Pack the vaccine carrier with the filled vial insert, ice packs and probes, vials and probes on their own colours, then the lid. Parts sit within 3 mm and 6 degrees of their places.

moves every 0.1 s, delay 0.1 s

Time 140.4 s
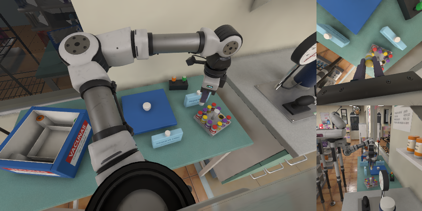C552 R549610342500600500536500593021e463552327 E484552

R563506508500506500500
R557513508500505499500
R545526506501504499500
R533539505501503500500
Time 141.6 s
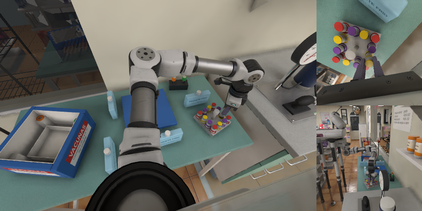C552 R582639346500600500545500589021e493567338 E484552

R500500500
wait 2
R500501499
R500503499
R500504499
R500505500
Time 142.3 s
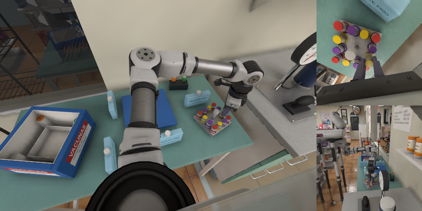C552 R582640346500600500545500589021e493567338 E484552

R500506500
R500506500
R500505500
R500505500
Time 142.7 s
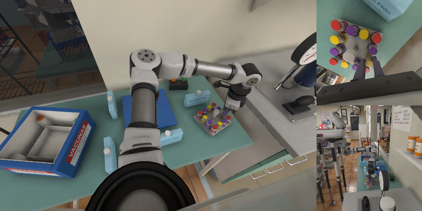C552 R582642346500600500545500589021e493569338 E484552

R500505500
R500505500
R500504500
R500503500500500500510
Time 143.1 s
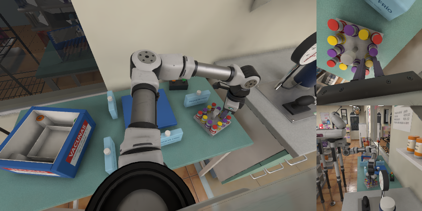C552 R582644346500600500545500589021e493570338 E484552

hold
hold
hold
hold
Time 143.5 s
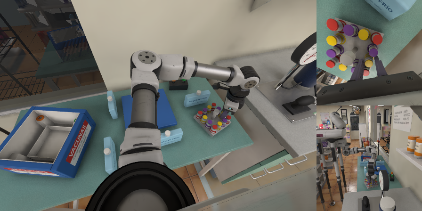C552 R582645346500600500545500589031e493570338 E484552

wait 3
R500494500
R500486500
R499473500
R498463499500498500500
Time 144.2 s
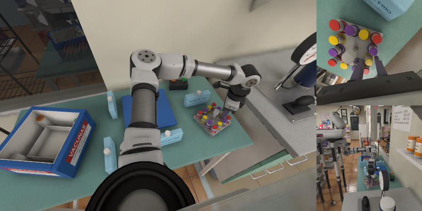C552 R582641346500600500545500589031e492567338 E484552

R492463498500491500500
R486469497500483500517
R480481495500475500500
R477492494500470500500
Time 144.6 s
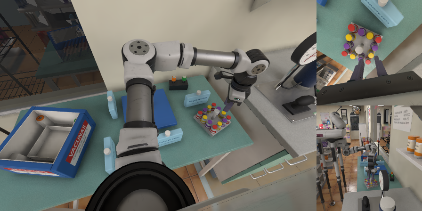C552 R577626345500600500528500596031e486558335 E484552

R481497496500475500500
R487500497499484500500
R493503498499492500500
R497506499500497500500
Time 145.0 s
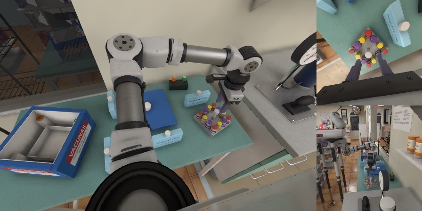C552 R570625343500600500496500600048e480556334 E484552

R500506500
R501505500
hold
hold
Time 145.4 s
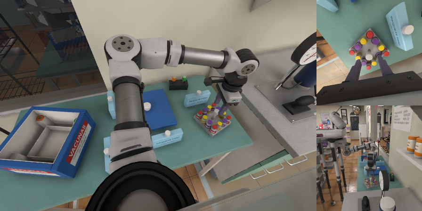C552 R570627343500600500495500600048e480557334 E484552

hold
R500506501
R500512501
R500519500
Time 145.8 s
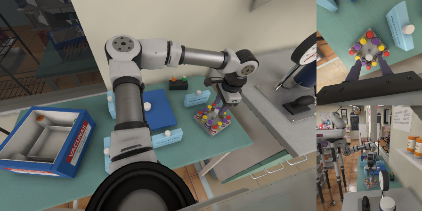C552 R570629343500600500495500600048e480558334 E484552

R500523500
R500519500
R500512500500500500462
R500506500
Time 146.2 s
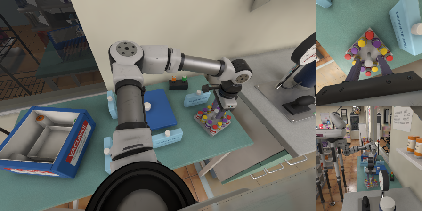C552 R570637343500600500495500600048e481562335 E484552

hold
R500501500
hold
R500500500
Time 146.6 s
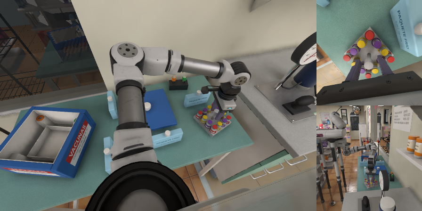C552 R570639343500600500495500600048e481563335 E484552

hold
hold
hold
R499493500
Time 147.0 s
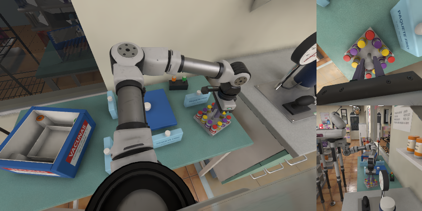C552 R570639343500600500495500600023e481563335 E484552

R496485499
R488471498500501500500
R477459496500503500500
R464451493500504500500
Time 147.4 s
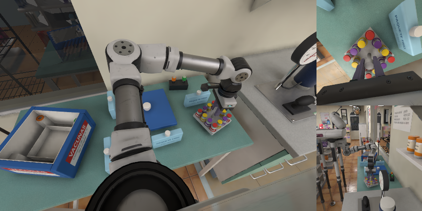C552 R566630342500600500496500600023e475556332 E484552

R454449491500505500500
R448451490500505500500
R445455489500506501500e450489469
R444467489500506501500e451496467
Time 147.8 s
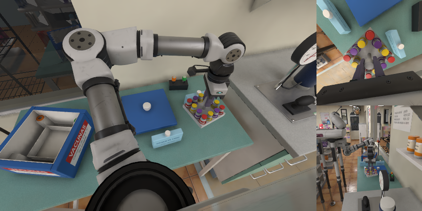C552 R546608338501600500504500600023e454548320 E484552

R444480490499506500500
R444490490499506500500
R444496489500506500500
R444499489500506501500
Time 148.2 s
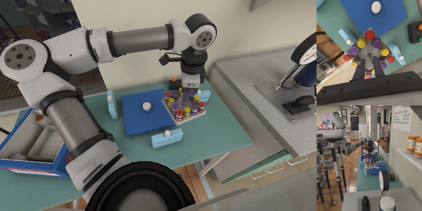C552 R522601334501600500513500599023e433551304 E484552

R444500490500506501500
R444500490500506500500
R444500489499505500500e468512446
R444500489499505500500e475503442
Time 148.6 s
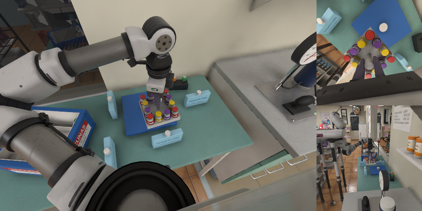C552 R497601329500600500522499598023e417558283 E484552

R444499490500506500500e481497439
R444499490500506500500e486497440
R445499490500506501500e491496443
R445500490500506501500e495497446
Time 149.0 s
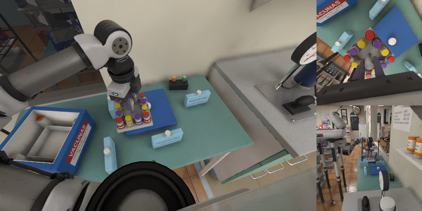C552 R473601325501600500530500595023e411557257 E484552

R445499489500506501500e498502453
R445499489500505500500e502498455
R445499490500505500500e503500461
R445499490500506501500e503504468
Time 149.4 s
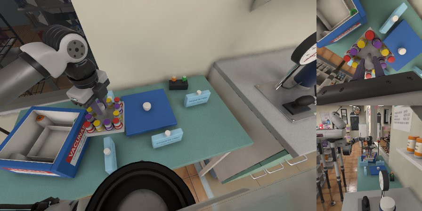C552 R449601320501600500538500592023e411557237 E484552

R445499490500506501500e506496471
R445499490500506500500e506495475
R445498490500506500500e503503481
R445500490500506500500e502506486
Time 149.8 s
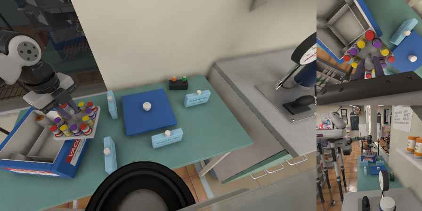C552 R424601316501600500547500588023e413558226 E484552

R446500490500506501500e505494489
R450499491500505501500e505490492
R456498492500505501500
R467499495
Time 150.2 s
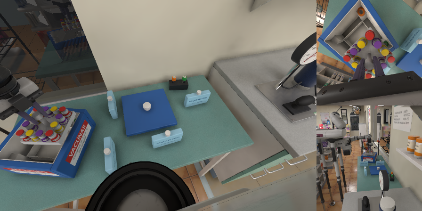C552 R401601311500600500554500584023e414557223 E484552

R479500497500502500500
R490501499
R497502500
R500503501
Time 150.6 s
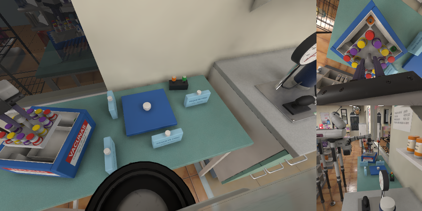C552 R393601310500600500556500583023e414558223 E484552

R501503501
hold
hold
R500499500
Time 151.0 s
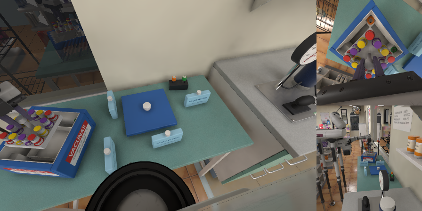C552 R393603310500600500556500583023e414558223 E484552

hold
R500500500
R501502500
R501506500500501500500
R501513500
R500520500
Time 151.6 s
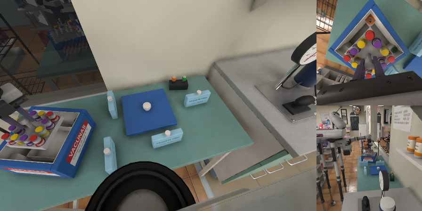C552 R394606310500600500557500582023e414560223 E484552

R500523500
R500523500
R500524500
R500524500
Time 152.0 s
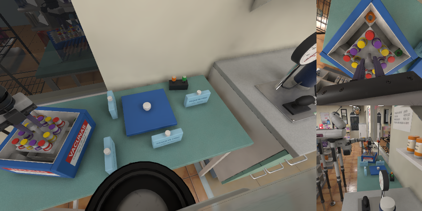C552 R394617310500600500557500582023e413565222 E484552

R500524500
R500523499
R501522499
R500519500
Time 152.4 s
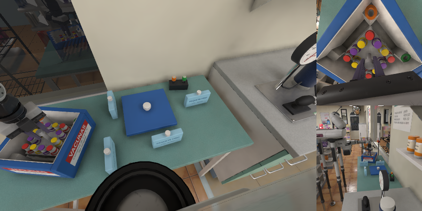C552 R394628310500600500557500582023e412571222 E484552

R500513500
R500507500
R500503500
R500501500
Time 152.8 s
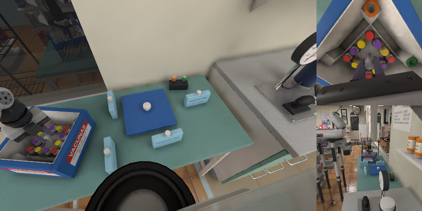C552 R394632310500600500557500582023e412573222 E484552

hold
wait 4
R501499499
hold
hold
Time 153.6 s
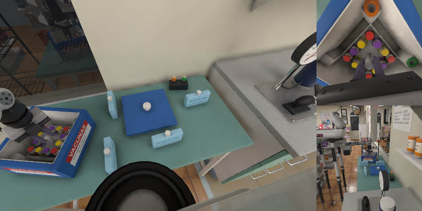C552 R394632310500600500557500582023e412573221 E484552

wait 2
R500500500
R500501500
R500502500500500500517
hold
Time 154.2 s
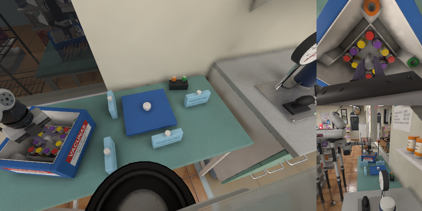C552 R394633310500600500557500582023e412573221 E484552

R500500500
hold
hold
hold
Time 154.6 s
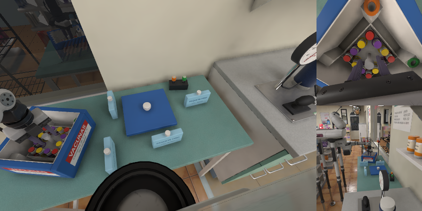C552 R394633310500600500557500582040e412573221 E484552

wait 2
R500493500
R500485500
R501473500
R502466501500499500500
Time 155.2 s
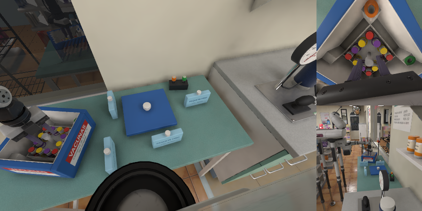C552 R394627310500600500557500582040e412570221 E484552

R506471507500497500500
R513482513500494500500
R522492523500488500500
R532498533500484500506
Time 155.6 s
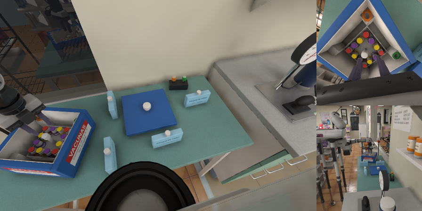C552 R399618316500600500548500588040e412565226 E484552

R539500540500481500500
R542500544500478500500
R543500545500477500500
R543501545500478499500
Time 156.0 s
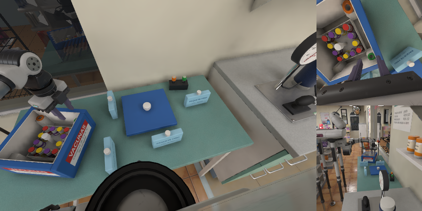C552 R417618334500600499518501598046e410561244 E484552

R543500545500478499500
R543499545500478500500
R540500541501479500500
R535501536501481500500
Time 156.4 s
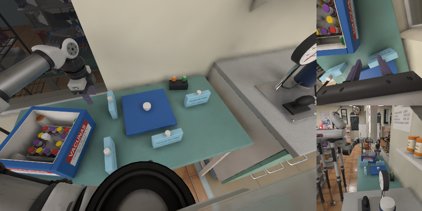C552 R436618353500600500486500599046e412558266 E484552

R526504527500486500500
R517509517500491500500
R508515508
R502519503501499500500
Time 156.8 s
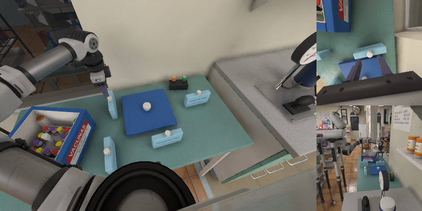C552 R444622362500600500471500596046e415559276 E484552

R500515501
R500508500
hold
hold
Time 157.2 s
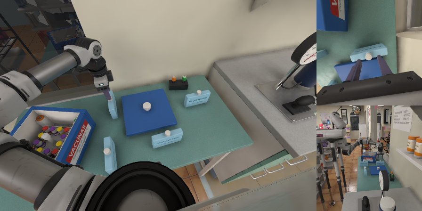C552 R444626362500600500471500596046e414561276 E484552

hold
R500507499
R499515499
R499516499
R500513500500500500463
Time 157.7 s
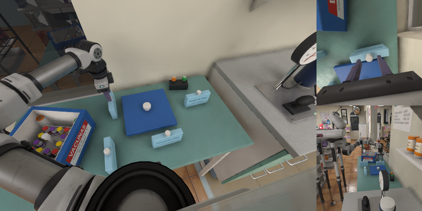C552 R444630361500600500471500596046e414563276 E484552

R501508500
R500503500
hold
R500500500
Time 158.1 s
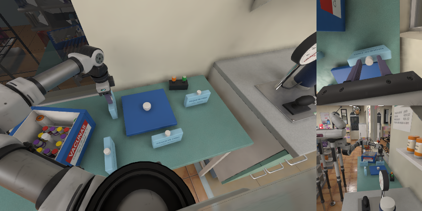C552 R444633361500600500471500596029e414564277 E484552

hold
hold
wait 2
R500494500
R500485500
